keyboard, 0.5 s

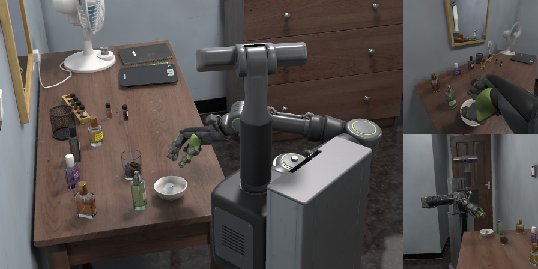R -102 945 1537, -55 75 -37, -56 0 83, 30, tips 16 27 113, 25 73 114, 7 73 114, -12 46 63, -26 44 58. Camera 1089, -2 49 87, 100 4 0

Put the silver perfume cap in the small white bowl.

esc
